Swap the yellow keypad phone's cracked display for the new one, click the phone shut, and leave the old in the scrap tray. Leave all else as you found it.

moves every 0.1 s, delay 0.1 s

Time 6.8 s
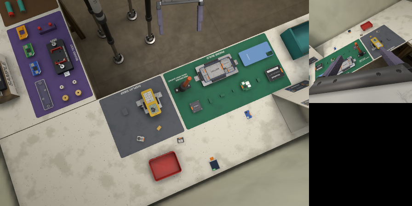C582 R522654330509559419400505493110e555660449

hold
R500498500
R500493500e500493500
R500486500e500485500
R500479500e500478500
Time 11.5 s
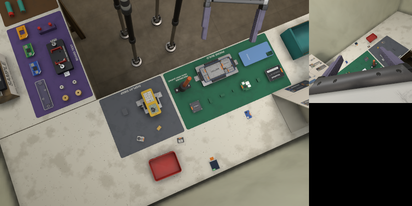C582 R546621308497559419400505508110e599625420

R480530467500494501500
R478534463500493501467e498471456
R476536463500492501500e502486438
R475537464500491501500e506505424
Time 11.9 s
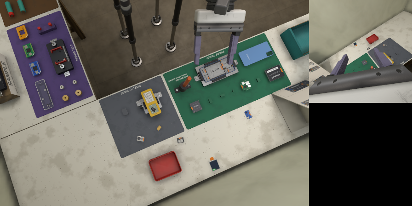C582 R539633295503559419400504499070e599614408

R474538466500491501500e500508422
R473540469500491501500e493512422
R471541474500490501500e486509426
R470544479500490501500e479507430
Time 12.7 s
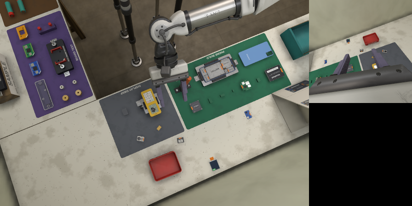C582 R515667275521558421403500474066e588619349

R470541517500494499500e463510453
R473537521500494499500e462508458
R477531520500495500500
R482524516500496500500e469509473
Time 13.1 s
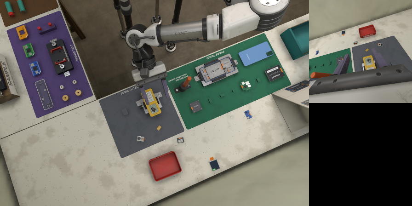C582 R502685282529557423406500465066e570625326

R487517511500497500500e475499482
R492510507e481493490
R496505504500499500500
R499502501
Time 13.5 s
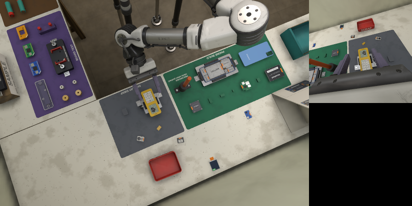C582 R497692286531557424407500462066e563625321

hold
hold
hold
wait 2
R501505498
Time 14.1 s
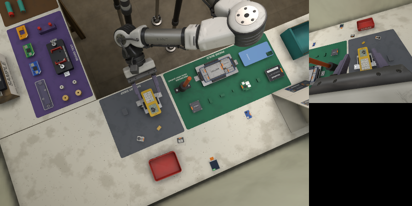C582 R497692286532557424408500462066e562625321

R502512496
R502522493
R502529491
R503530490
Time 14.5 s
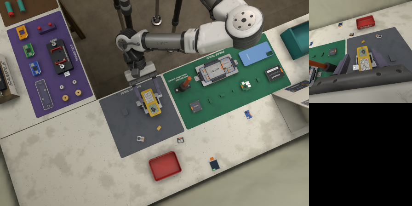C582 R497700283532557424408500461066e561629319

R503528491
R502523494
R501518496e498509497
R500512498e496503497
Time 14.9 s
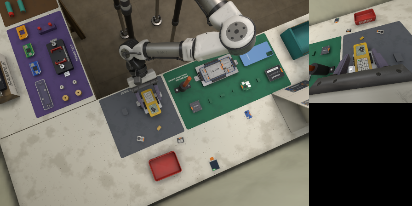C582 R498709281532557424408500461066e561635318

R500507499e497502498
R500504500
hold
hold
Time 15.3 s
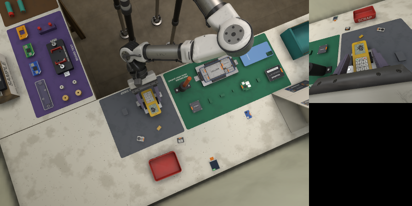C582 R498712280532557424408500461066e560636317

R500499500500500500460
R500499500500500500460
R500500500500500500460
R500500500500500500460
R500500500500500500460
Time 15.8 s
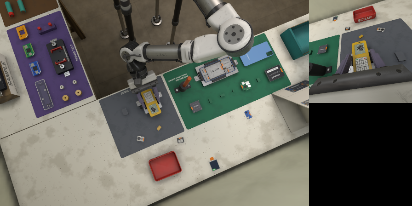C582 R498712280532557424408500461051e560636317

R500500500500501500490
R500500500500501500490
R500500500500500500490
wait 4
R499498500
R499497500
R499494501
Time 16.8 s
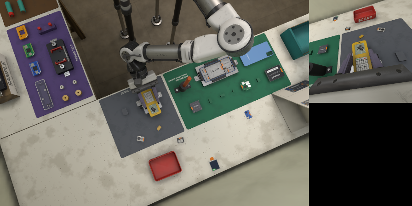C582 R498712280532557425408500461049e560636317

R499492501
R499489501
R500493502
R500495501
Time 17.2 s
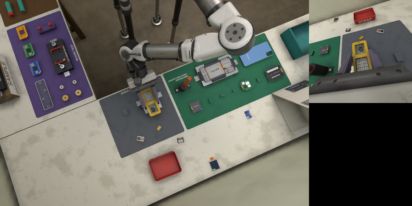C582 R498709280532557424408500462049e560634317

R500495501
R500494501
R500494501
R500494501
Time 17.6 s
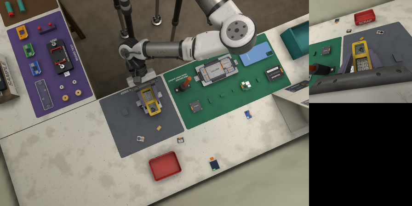C582 R498707281532557424408500461049e561633318

R499495501
R499497500
hold
R500500500
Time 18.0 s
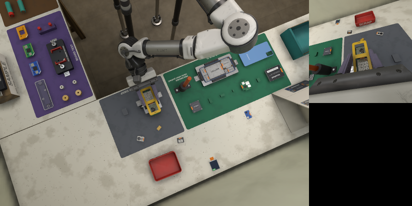C582 R498705281532557424408500461049e561632318

hold
R499500500
R494500499500501500500
R487500498e488499493
R476500495500502500500e474490488
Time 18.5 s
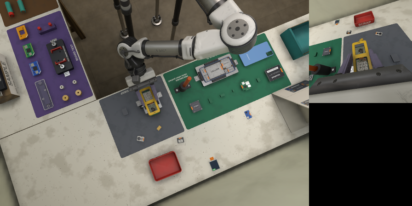C582 R496705281531557424407500462049e560632318

R465500493500502500500e463490484
R455500491500503500500e458499483
R448499490500504500500e458507483
R446500490500504500500e456509485
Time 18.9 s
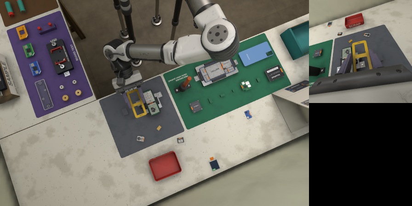C582 R481705278529557423406500465049e547630312

R446501490500504501500
R451506491500504501500
R460511492500504500500
R476520496
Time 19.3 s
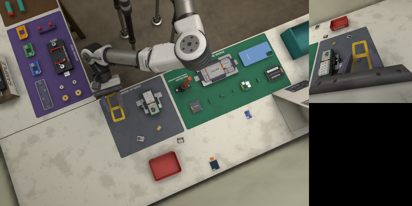C582 R460706274524558422405500470049e529635307

R490524499
R498521500
R500513499
R500507500
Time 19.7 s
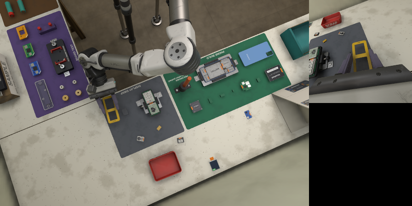C582 R455715274523558422404500472049e522642305

hold
hold
hold
R500502500
R500505500
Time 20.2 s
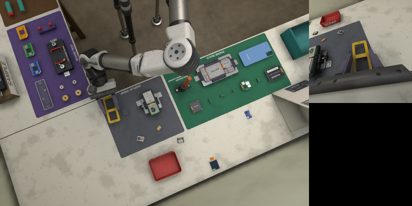C582 R455716274523558422404500472049e522642305

R500507500
R501507500
R501506500
R500504500500500500514
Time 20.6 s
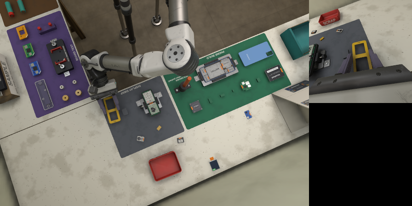C582 R455719274523558422404500472049e522644305

hold
hold
hold
hold
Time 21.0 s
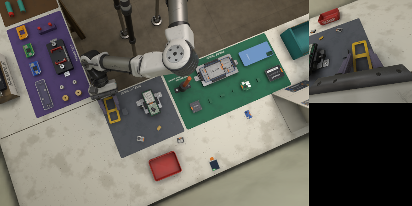C582 R455719274523558422404500472051e521644305

hold
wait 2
R501494500500500500485
R503488501
R512480504500499500500e512483502
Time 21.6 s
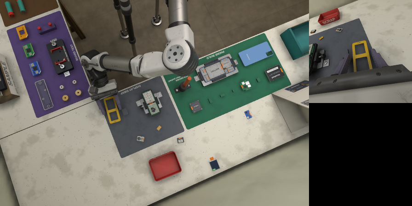C582 R455719274523558422404500472063e522644305

R523475508501498500500e523478504
R536472511501497501500e533476508
R545474514501496501500
R549477515501496500500
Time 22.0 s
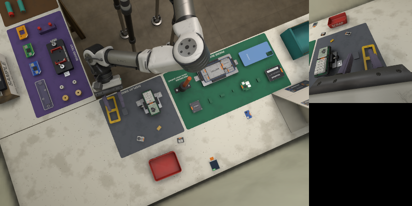C582 R464709277525558423405500470048e531636307

R549480516501496500500
R548488516501496500500
R546496515501496500500
R536506511501497500500e528494514
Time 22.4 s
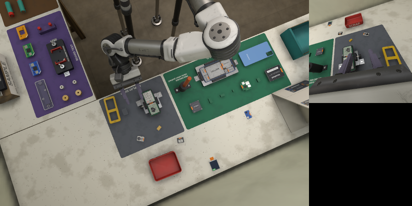C582 R484701283528559425406500465048e549628313

R525512508501498500500
R512514504
R504512502
hold
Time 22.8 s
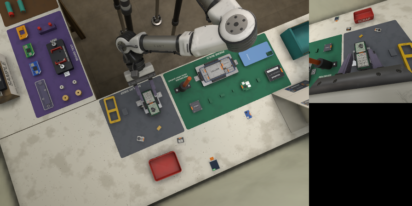C582 R496705286530560426407500462048e558628318

R500502500
hold
hold
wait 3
R500504500
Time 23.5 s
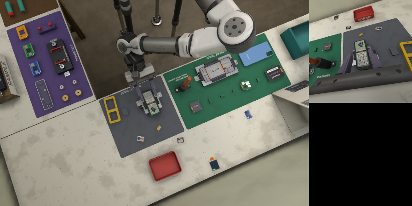C582 R496707286530560426408500462048e558629317

R500508499500499500500
R500510499
R500510500
R500508500
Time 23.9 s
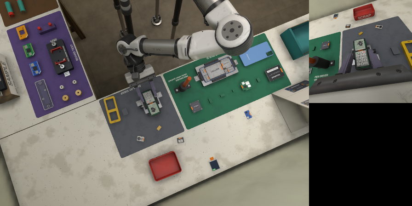C582 R496710286531560427408500461048e557632316

R500506500
hold
hold
hold
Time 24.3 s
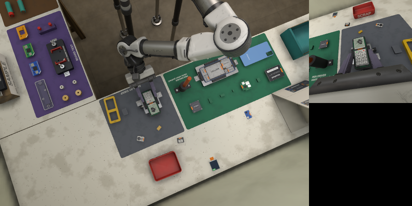C582 R496712286531560427408500461048e556633316

R500500500500500500497
hold
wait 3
R500500500500500500497
hold
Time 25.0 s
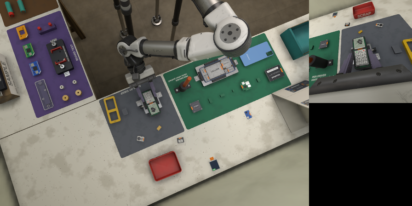C582 R496712286531560427408500461042e556633316

R500500500500500500497
hold
R500500500500500500497
hold
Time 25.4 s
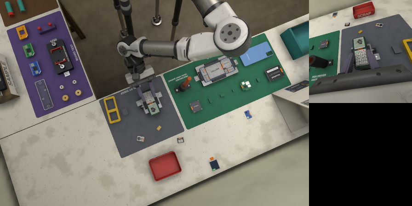C582 R496712286531560427408500461038e556633316

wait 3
R499495500
R497490500
R488487501
R476487502e480497491
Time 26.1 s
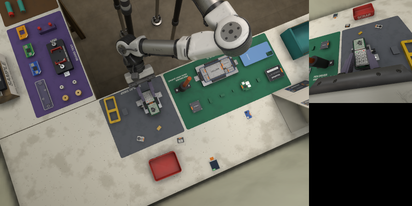C582 R495709286531560427408500461038e556632316

R463492502e461494484
R455498503e449493482
R457505503e450503484
R464512503e462514487
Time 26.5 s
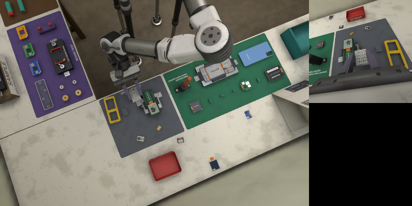C582 R479707288531560426408500461038e542630310

R478519501e476517491
R490522500
R498518500
R500511501
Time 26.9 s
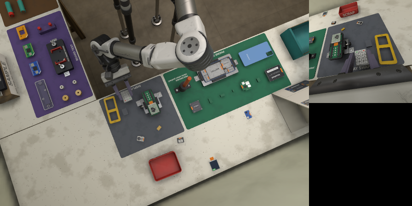C582 R471714288531560427408500461038e530636306

R500505500
R500502500
hold
hold
R500503500
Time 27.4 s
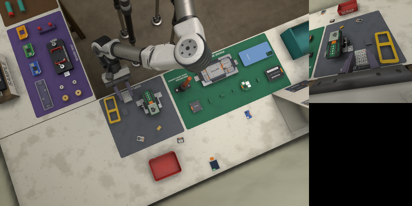C582 R472716288531560427408500461038e530638306

R500506500
R500507500500501500500
R500507500
R500505500
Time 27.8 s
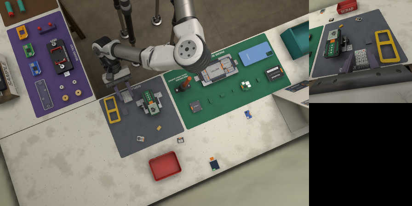C582 R471718288531560427408500461038e529639306

R500504499499500500508
hold
R500501500500500500500
hold
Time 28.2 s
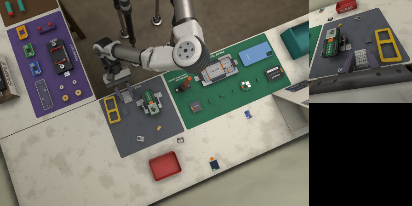C582 R472720288530560426408500462039e529640306

hold
hold
R500495500
R502489500500500500497
R508481497
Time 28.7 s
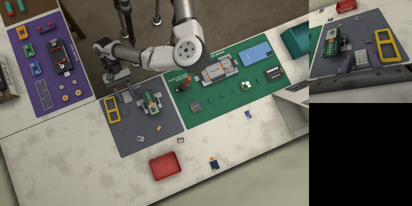C582 R472718288530560426408500462046e530639306

R515476493
R524473488499500499500
R533472484498500499500
R538473482498500499500e538468520
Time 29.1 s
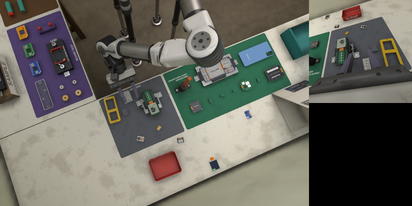C582 R481707283531559425408500462043e541629310

R540477481498500499500e538470522
R539486482e534478522
R535496484498500500500
R526507488
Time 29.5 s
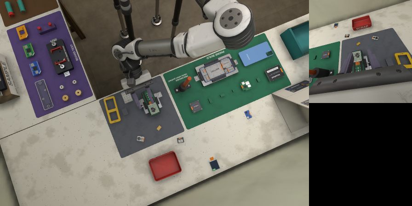C582 R495701277531557424407500462043e553621317

R516513492
R507514496
R502511499
hold
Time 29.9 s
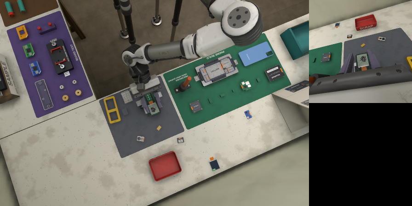C582 R501706274531556423407500462043e558622320

hold
hold
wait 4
R500504500500499499500
R500508501
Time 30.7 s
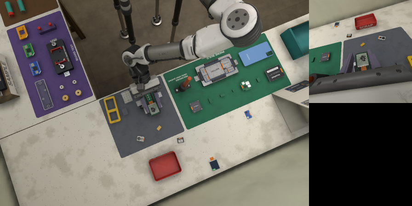C582 R501706274531556423408500462043e558623319

R500511501
R500511500
R500509500
R500506500
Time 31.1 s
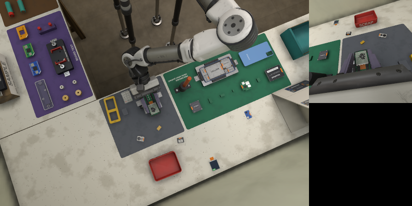C582 R501711274532556424408500461043e557626317

hold
hold
R500500500500500500497
hold
hold
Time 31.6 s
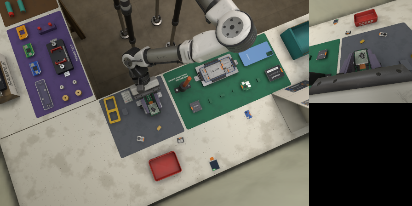C582 R501712274532556424408500461043e557628317

R500500500500500500497
hold
R500500500500500500497
hold
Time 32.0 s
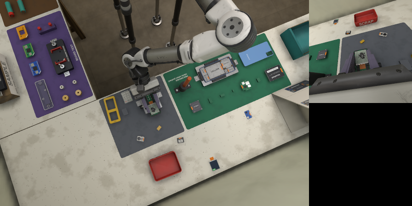C582 R501712274532556424408500461037e557628317

hold
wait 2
R500493500e500492502
R501487497e501487504
R503485484e504486506
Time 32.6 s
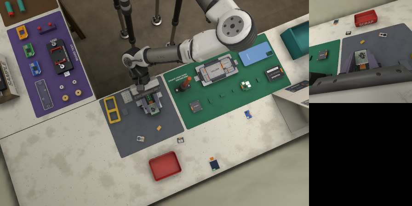C582 R501710274532556424408500461035e557627317

R507487469e505490506
R510492455e505493505
R512497448e503498502
R513500445e502503500
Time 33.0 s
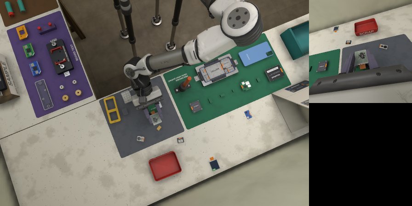C582 R504706260533556424408501461035e558622319

R513501444e498506497
R513501444e496509495
R512501444e495510494
R511501446e493512493
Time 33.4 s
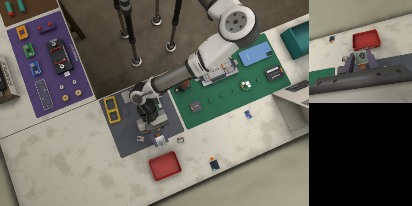C582 R509706237533556424408501461035e558624318

R511502450e491513492
R509503459e490512492
R507504468e491511493
R504505479499501500500
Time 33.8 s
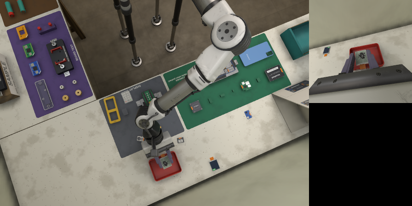C582 R513707217533556424408501461035e554629315

R502506489
R501504496
hold
hold
